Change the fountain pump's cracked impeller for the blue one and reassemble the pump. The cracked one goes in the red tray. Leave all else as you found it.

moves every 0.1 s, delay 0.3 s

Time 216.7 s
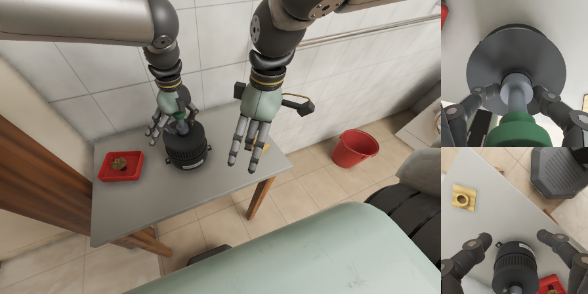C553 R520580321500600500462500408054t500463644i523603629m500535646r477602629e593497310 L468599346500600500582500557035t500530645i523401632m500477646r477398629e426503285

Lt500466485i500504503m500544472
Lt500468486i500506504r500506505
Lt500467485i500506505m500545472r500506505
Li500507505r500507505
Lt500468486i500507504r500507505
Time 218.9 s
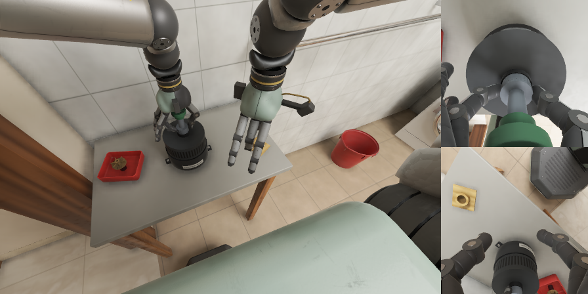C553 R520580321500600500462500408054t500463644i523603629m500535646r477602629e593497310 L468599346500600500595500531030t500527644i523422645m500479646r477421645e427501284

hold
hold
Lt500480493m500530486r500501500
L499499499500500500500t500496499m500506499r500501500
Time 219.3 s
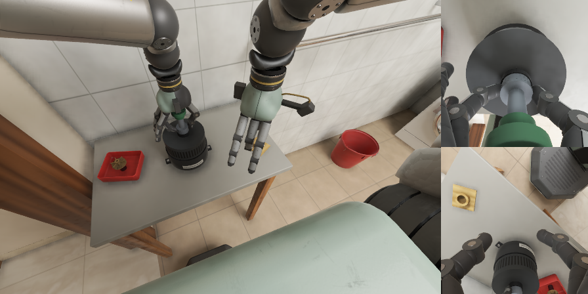C553 R520580321500600500462500408054t500463644i523603629m500535646r477602629e593497310 L468599346500600500594500535030t500527644i523422645m500480646r477421645e427502284

Lt500501500m500500501r500499500
Lm500499500r500499500
Lt500501500
L500499499m500500499
L500493498t500504500m500497500
L499484498t500509500i500489494m500489500r500490494
L499471499t500510500i500483491m500486499r500486492
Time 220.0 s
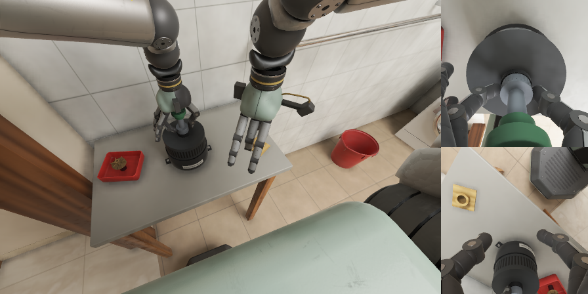C553 R520580321500600500461500408054t500463644i523603629m500535646r477602629e593497310 L468599346500600500594500535034t500529644i523422645m500477647r477421645e427502284

L500461499t500507500i500485492m500490500r500486492
L500457499t500502500i500487491m500496500r500487491
L499461497i500491492r500490492
L496471493i500492493r500493494
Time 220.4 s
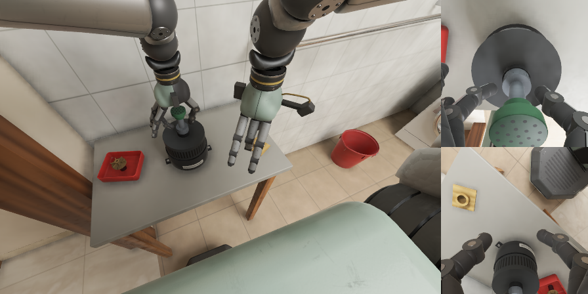C553 R520580321500600500462500408054t500463644i523603629m500535646r477602629e593497310 L468592346500600500594500535048t500535644i523414641m500469646r477414641e428499282

L490483488r500494494
L482493477
L475499466
L470504459
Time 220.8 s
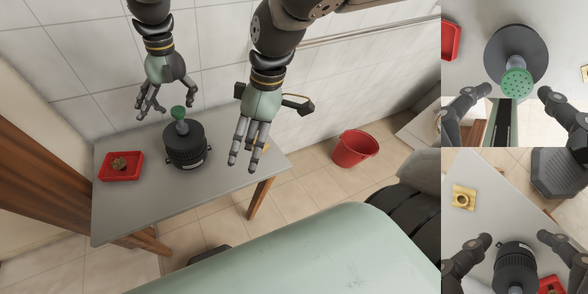C553 R520580321500600500461500408054t500463644i523603629m500535646r477602629e592497310 L468576345500600500594500535055t500537644i523401631m500465646r477403634e431491276

L469508458500501499500
L472510460r500493494
L475510464
L481507474r500496496
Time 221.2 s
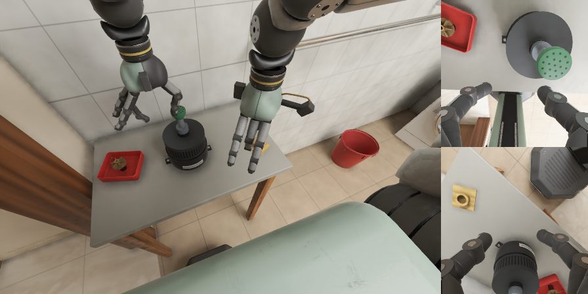C553 R520580321500600500461500408054t500463644i523603629m500535646r477602629e593497310 L458576333500600500594500535055t500537644i523398629m500465646r477402633e416488268

L488504484500500501500
L495502492e498498495
Lr500497497
Lr500496496
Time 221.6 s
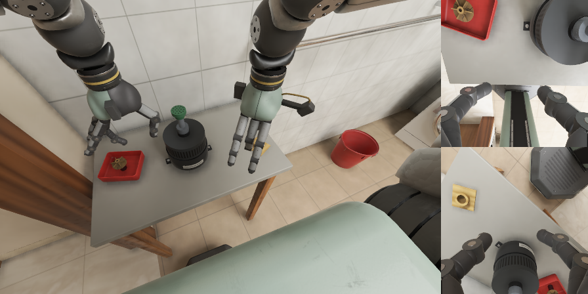C553 R520580321500600500462500408054t500463644i523603629m500535646r477602629e593497311 L448580318501600500594499534055t500537644i523398629m500465646r477397629e401489259

Lr500496496
Lr500496496
Lr500496496
Lr500496496
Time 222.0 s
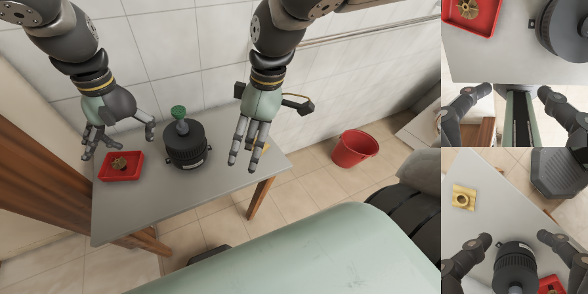C553 R520580321500600500461500408054t500463644i523603629m500535646r477602629e593497310 L446580316500600500594500534055t500537644i523398629m500465646r477401632e400488257

hold
L501499499
hold
Lr500496496
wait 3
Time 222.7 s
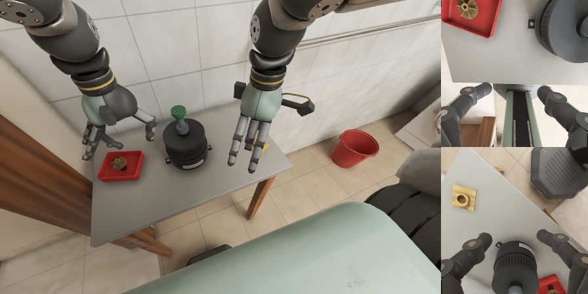C553 R520580321500600500461500408054t500463644i523603629m500535646r477602629e593497310 L446580317500600500594500534055t500537644i523398629m500465646r477402633e401488257

Lr500496496
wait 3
Lr500496496
hold
hold
Lr500493494
hold
Lr500496496
hold
hold
